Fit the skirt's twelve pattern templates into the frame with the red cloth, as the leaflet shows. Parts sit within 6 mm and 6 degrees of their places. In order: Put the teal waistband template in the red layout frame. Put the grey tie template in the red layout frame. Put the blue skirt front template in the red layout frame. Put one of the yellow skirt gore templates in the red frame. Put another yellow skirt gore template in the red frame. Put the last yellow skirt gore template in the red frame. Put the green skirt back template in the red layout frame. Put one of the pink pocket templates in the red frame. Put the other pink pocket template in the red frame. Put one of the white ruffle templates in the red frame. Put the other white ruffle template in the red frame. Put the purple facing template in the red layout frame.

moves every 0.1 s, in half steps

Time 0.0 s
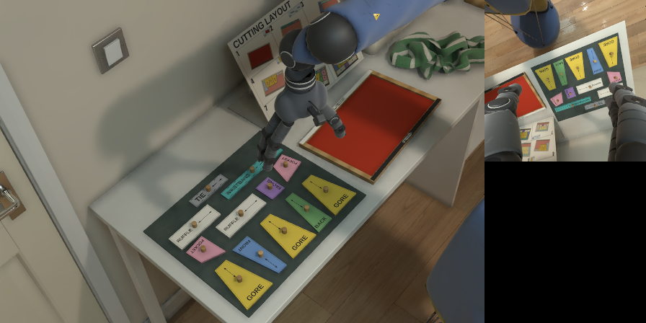C549 R509756477500600499407500462152t500408677i515590678m485590678e615658516

R501498498
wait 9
B500500504
B500500516
B500500531
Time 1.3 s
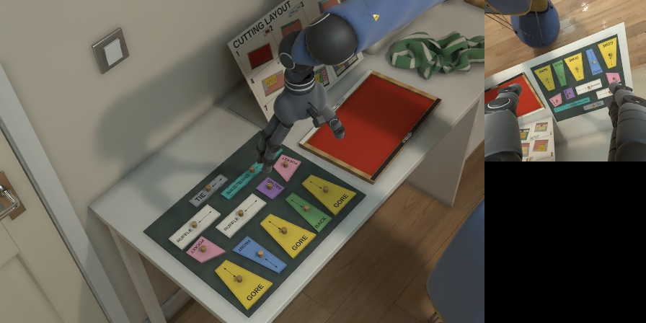C549 R508756474500600499408500460152t500408677i515590678m485590678e613658516

B500500545
B500500557
B500500566
B500500570
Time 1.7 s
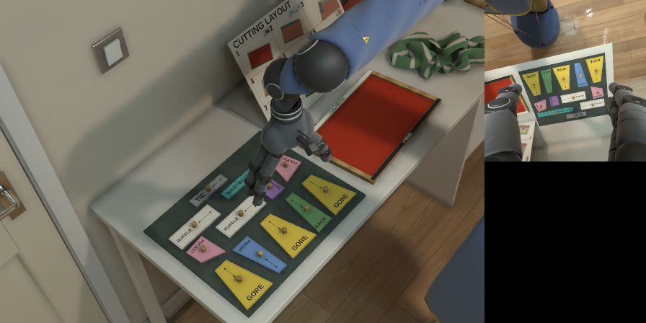C549 R500756453500600499416500446152t500408677i515590678m485590678e598658511

B500500571
B500500568
B500500562
B500500551
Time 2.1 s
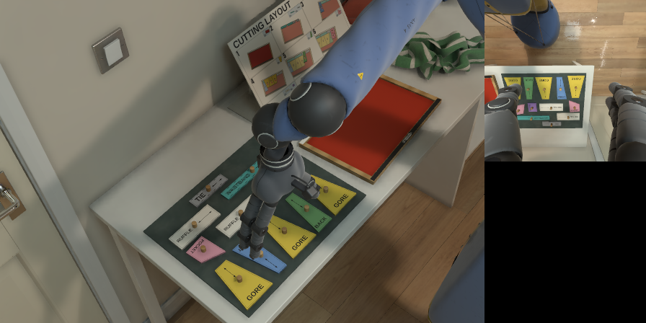C549 R496756426501600500428500430152t500408677i515590678m485590678e580658502

B500500538
B500500523
hold
hold
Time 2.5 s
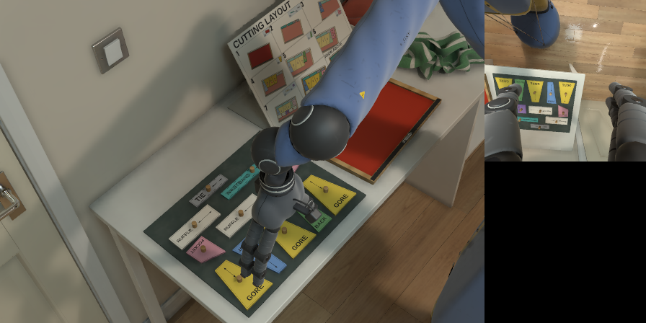C549 R495756415501600500434500425152t500408677i515590678m485590678e574658497

hold
hold
hold
R500502504500498500500t500506500i500494500m500494500
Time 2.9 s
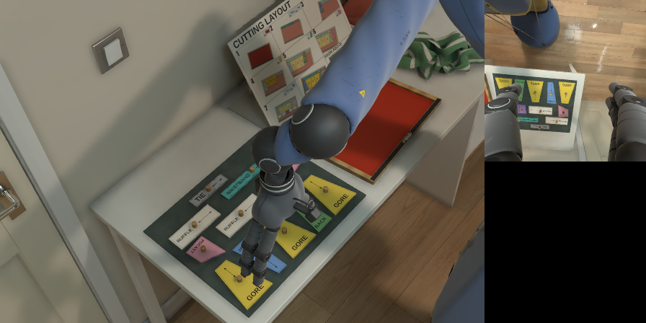C549 R495756415501600499434500425152t500409677i515590678m485590678e574658498

R500508513500492500500t500512500i500488500m500488500
R494520532500482500500t500511500i500489500m500489500
R491532552500474500500t500509499i500490499m500490499
R489544569500468500500t500507499i500489499m500489499
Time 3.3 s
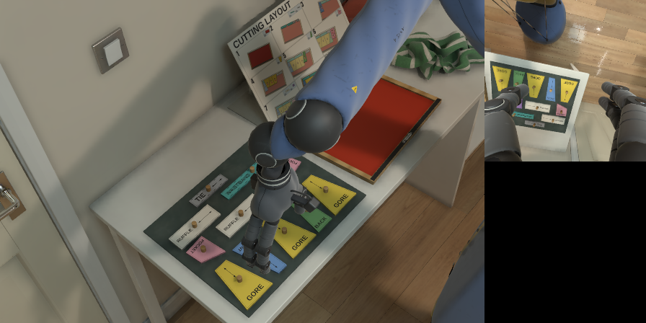C549 R494762424501600499446500416129t500423677i515575678m485575678e574659503

R488550579500462500500t500506500i500489500m500489500e506510547
R485550580500460500500t500506500i500488500m500488500
R486550578500460500500t500507500i500488500m500488500
R487552581500460500500t500508500i500488500m500488500
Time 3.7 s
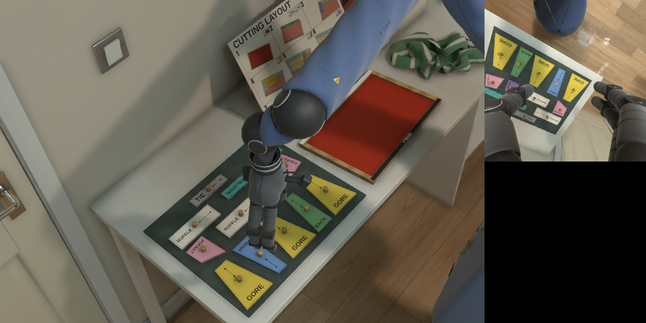C549 R490773442501600499473500404106t500431677i515560678m485560678e575662513

R488552579500460500500t500508500i500488500m500488500e504512536
R485550580500460500500t500509500i500488499m500488499e505510532
R485550580500460500500t500509500i500488494m500488494e501512530
R485552580500460500500t500510500i500488488m500488488e499514532
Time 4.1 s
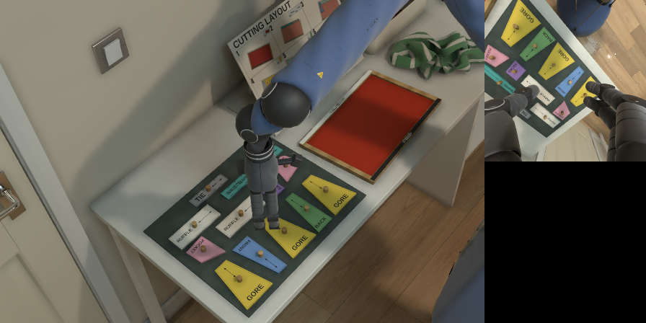C549 R487785460502600499503499400079t500442677i515543674m485543674e576664520

R485552580500462500500t500510500i500487484m500487484e498514529
R485552580500462500500t500510498i500489488m500489488e497516526
R486550578500460500500t500512490i500490494m500490494e498516523
R485550580500460500500t500512485i500491498m500491498e496516522
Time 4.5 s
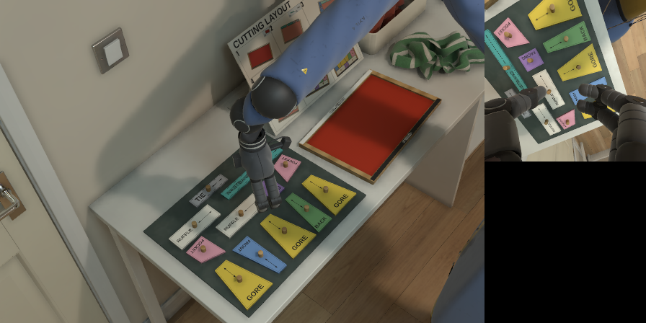C549 R483797477504600499533498406050t500457671i515529660m485529660e576667526

R485550580499460502500t500512485i500489500m500489500
R483550579501460503500t500510491i500495500m500495500
R485552580502460501500t500508496i500495500m500495500
R486550576500462500500t500506499
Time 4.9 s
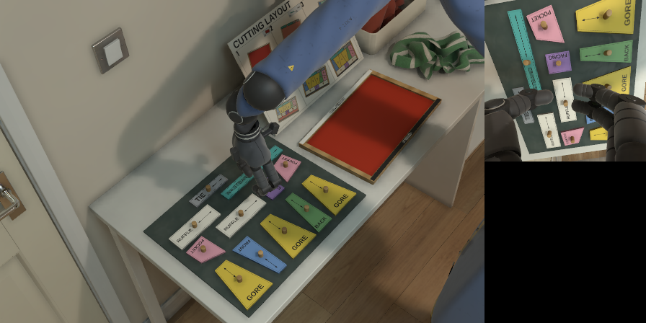C549 R480808495504600499559497420029t500470658i515521660m485521660e574671531

R485546574500464500500t500505500e487518512
R487532570500466500500t500507500e490512505
R488518562500468500500e494518517
R490518550499474502500t500505500e494528532
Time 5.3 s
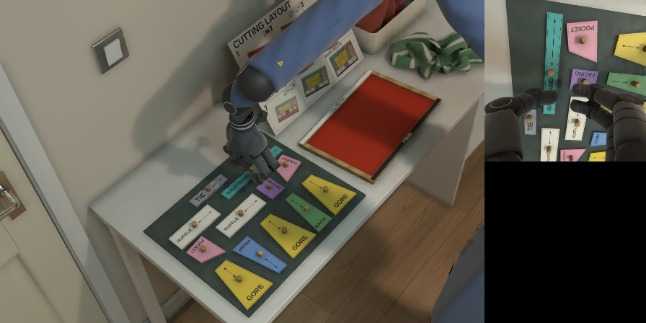C549 R477815510504600499577496437020t500477658i515520660m485520660e573674534

R493522542501480503500t500502499i500497499m500497499e489530528
R496526528502484501500t500502500i500499500m500499500e487534529
R496524518502490501500t500502499i500498499m500498499e486538531
R496520509500494500500t500501501i500501501m500501501e487530523
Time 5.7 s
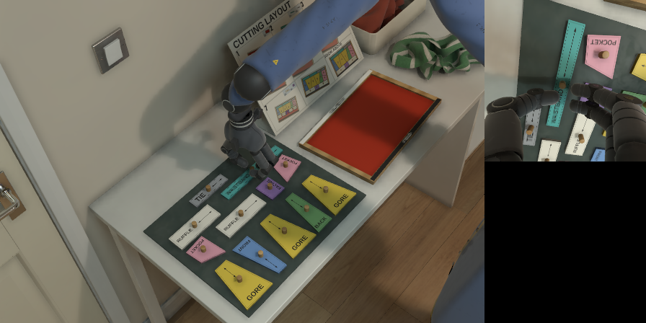C549 R475821516504600499584496445016t500479658i515518659m485518659e571681541

R499512502e490518509
R501504496
R501500496i500501500m500501500
hold
hold
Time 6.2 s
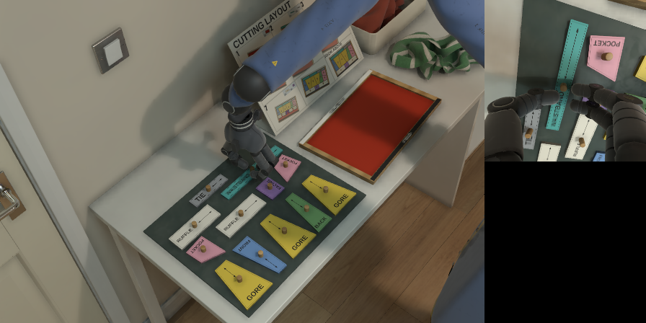C549 R475822516504600499584496446017t500479659i515519660m485519660e571683542

hold
hold
R500496496
R498496493
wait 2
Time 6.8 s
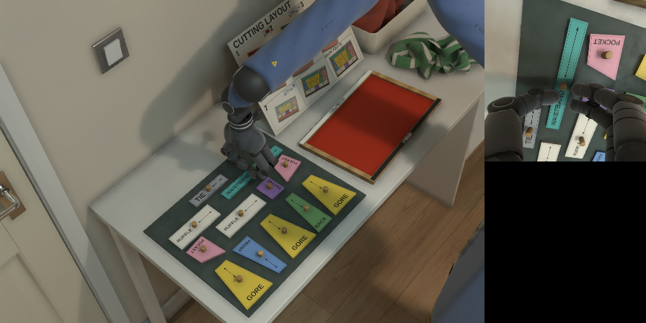C549 R475822516504600499584496446017t500479659i515519660m485519660e570683542

hold
R499500502
R498504506
R499508504
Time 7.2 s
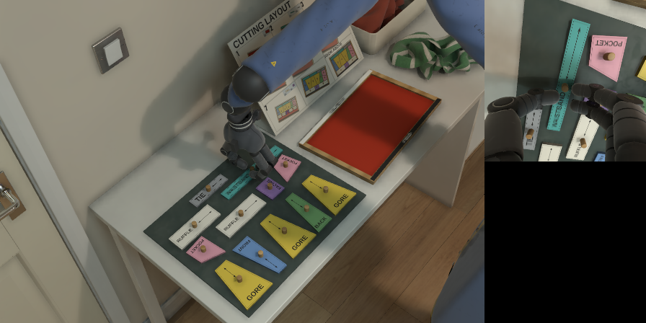C549 R475823517504600499584496446017t500479659i515519660m485519660e570683542

R500512500
R501512498
R501512498
hold
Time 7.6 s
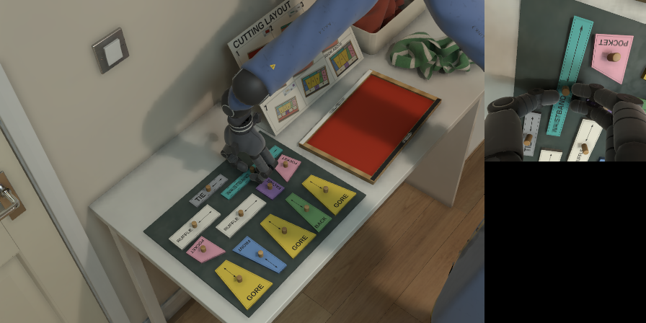C549 R475826517504600499584496446017t500479659i515519660m485519660e569685543

hold
hold
Rt500505500i500495500m500495500
hold
Rt500505500i500495500m500495500
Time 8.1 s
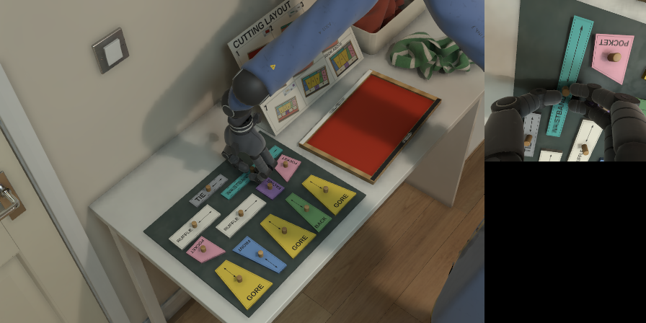C549 R475826517504600499584496446009t500484659i515515660m485515660e569685543

Rt500504500i500495500m500495500
Ri500495500m500495500
Rt500498500i500500499m500495500
Rm500495500
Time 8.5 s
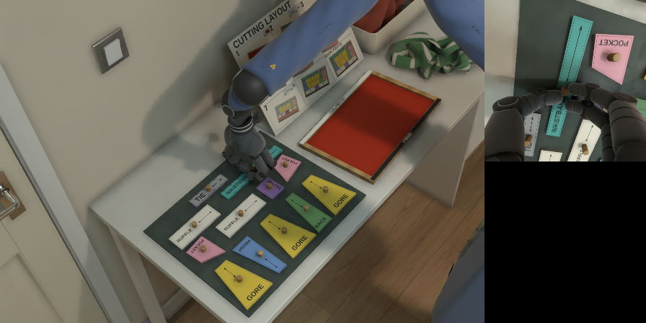C549 R475826517504600499584496446005t500484659i515514661m485510660e569685543

Rt500502498i500497498m500500499
Rt500505497i500495498m500499498
Rt500507497i500494498m500499498
R501494498
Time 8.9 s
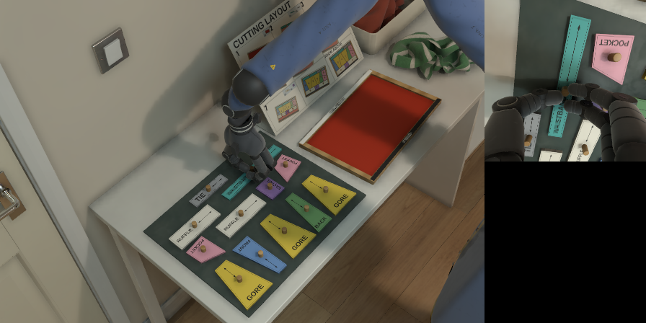C549 R475826517504600499584496446003t500485658i515513660m485508658e569685543

R501486498
R501474498i500493497m500499499
R501462498
R513458505m500499500
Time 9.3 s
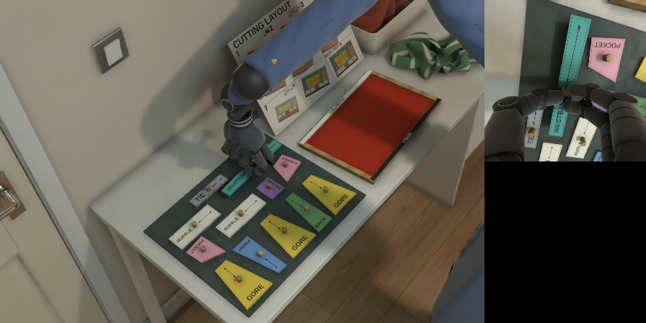C549 R475820517504600499584496446002t500486659i515513660m485507658e571682543

R532460518
R558468539e552472528
R583480557e571472544
R603490568500498500500e585478558
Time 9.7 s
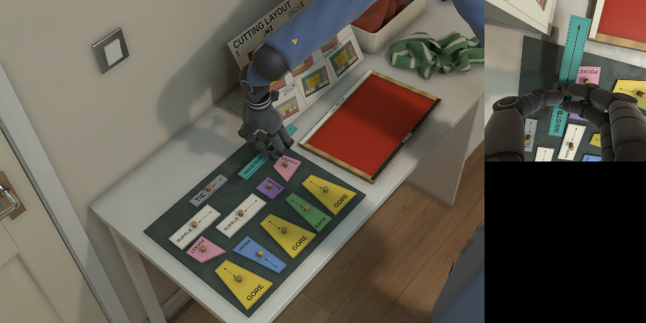C549 R489815527503600499584497446002t500486659i515513660m485507658e583676548

R609496573e591484560
R611498574499498497500e592486556
R609498573e592488551
R601498568501498498500e590508562
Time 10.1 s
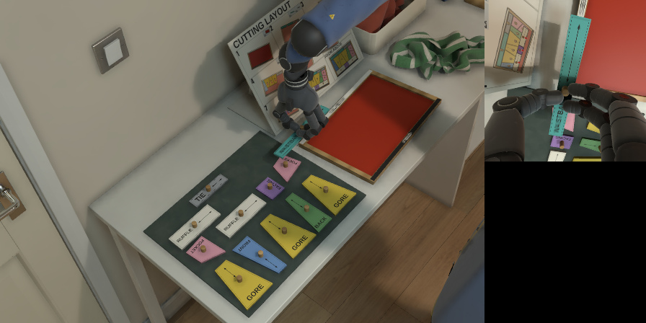C549 R513815544503600499585496447002t500486659i515513660m485507658e605672561

R592498562501498498500e590540585
R580504555e582562595
R566508546e568570587
R549508533e549566569
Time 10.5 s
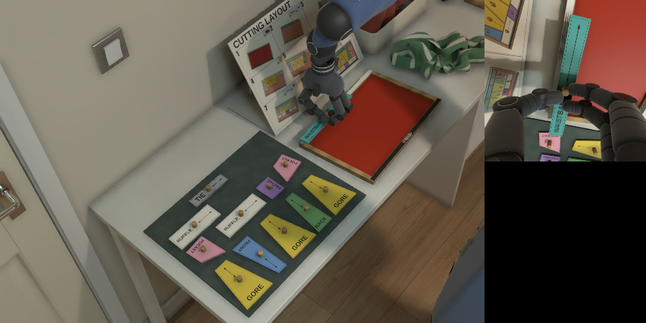C549 R529816556503600498585496448002t500486659i515513660m485507658e624682580

R535508522e530550545
R520508510
R509506504501498498500
R504504500
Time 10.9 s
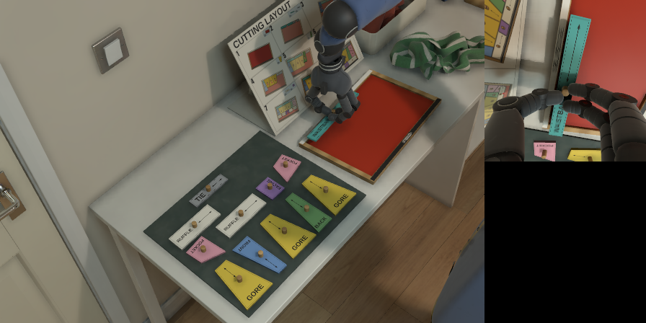C549 R533818558504600498586496448002t500486659i515513660m485507658e629689586

hold
hold
hold
R500508500501502503500e505520515
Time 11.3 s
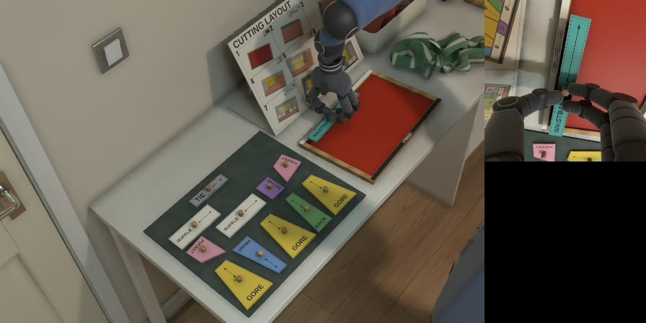C549 R533818559504600499586496448002t500486659i515513660m485507658e629689586

R500520500502502505500e511536528
R500524500e506542530
R501520498501500503500e502536524
R497512497e499524515
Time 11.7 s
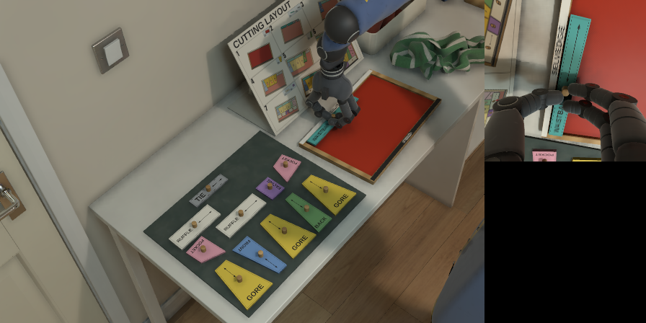C549 R533824559501600499585498448002t500486659i515513660m485507658e630696591

R498504495e497512507
R497500497e497506503
R497500497
R499502497
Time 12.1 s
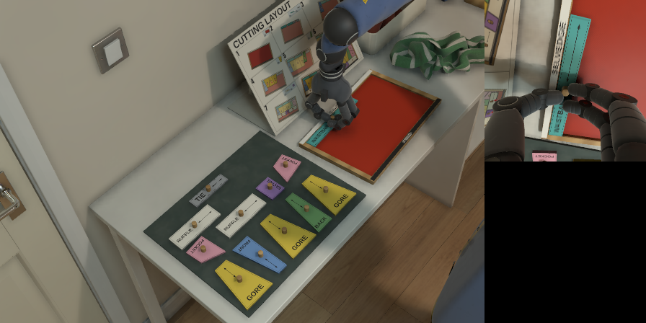C549 R533824559501600499585499448002t500486659i515513660m485507658e629697591

R499502497
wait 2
R501500498t500504498i500495498
Rt500501499i500498499
Rt500499500i500501500m500501500
Rt500498500i500502500m500502500
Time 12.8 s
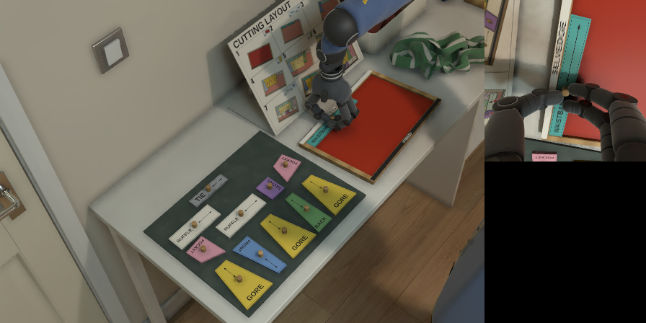C549 R533825559501600500585499448003t500485658i515514660m485507658e629698591

R501492498t500496500i500504500m500504500
R499484497t500495500i500504500m500505500
R499474497t500495500i500505500m500509501
R498468495t500497500i500502500m500508502
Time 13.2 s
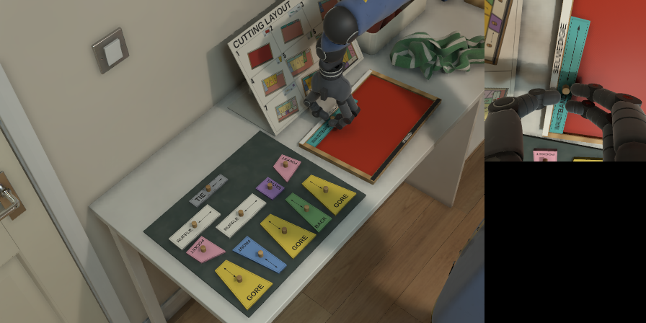C549 R532822559501600500585499448013t500480658i515519660m485513658e629696591

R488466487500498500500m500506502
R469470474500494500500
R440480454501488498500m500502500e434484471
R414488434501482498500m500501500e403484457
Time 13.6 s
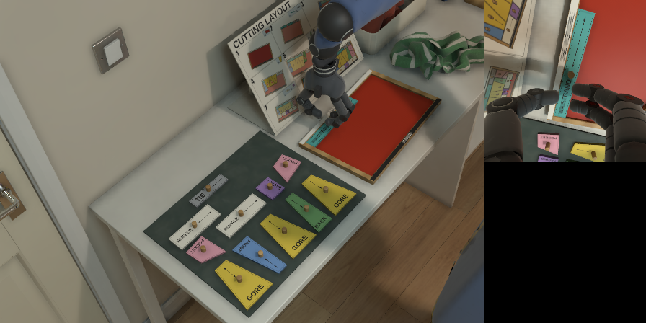C549 R526817554501600499588498452018t500479658i515519660m485518660e623693587

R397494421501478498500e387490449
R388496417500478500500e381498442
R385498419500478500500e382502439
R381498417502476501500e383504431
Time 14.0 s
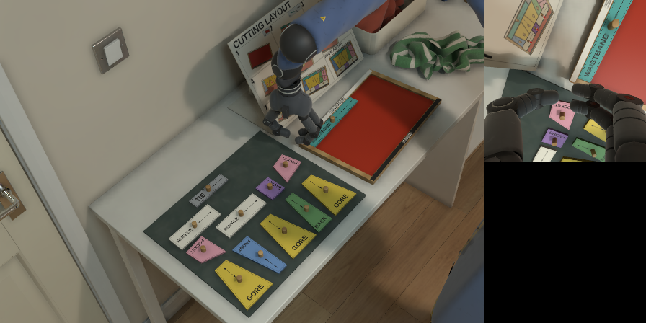C549 R502816537503600500594497467018t500479658i515519660m485519660e597691573

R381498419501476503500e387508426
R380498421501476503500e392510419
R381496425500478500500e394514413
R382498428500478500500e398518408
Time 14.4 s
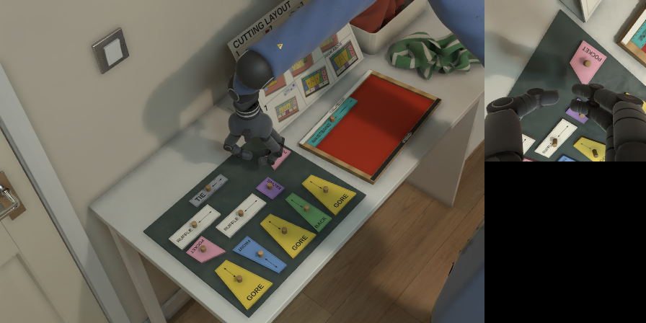C549 R476816519504600501599496484018t500479658i515519660m485519660e572692554

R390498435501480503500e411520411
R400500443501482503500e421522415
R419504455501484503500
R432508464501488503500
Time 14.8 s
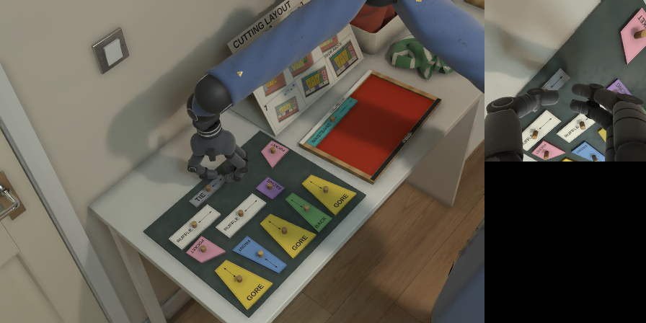C549 R455817507504600502600496498018t500479658i515519660m485519660e555696535

R452512475501492503500
R468514482499494502500
R485510490499496502500
R493506495
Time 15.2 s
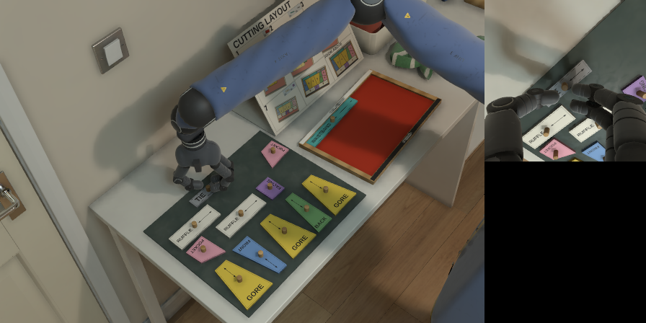C549 R447820503504600502600496503018t500479658i515519660m485519660e549700528

hold
R501500498
hold
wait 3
R503496499
